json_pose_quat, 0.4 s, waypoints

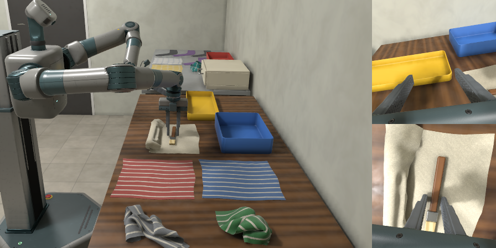R 665 -84 20, 0 0 -100, 100 -2 0, 32. L 658 184 130, 88 -1 -47, -1 -100 0, 100. Base. Camera 689 -1604 676, 2 93 -37, 100 -1 2
{"right": {"position": [0.665, -0.084, 0.020], "rotation": [0.001, -0.716, -0.698, 0.002], "gripper": 0.032}, "left": {"position": [0.658, 0.184, 0.130], "rotation": [0.004, 0.856, -0.003, 0.517], "gripper": 0.100}, "base": [0.000, 0.000, 0.000]}

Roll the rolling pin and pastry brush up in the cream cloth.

{"right": {"position": [0.665, -0.085, 0.015], "rotation": [0.002, -0.716, -0.698, 0.000], "gripper": 0.028}, "left": {"position": [0.658, 0.184, 0.131]}}
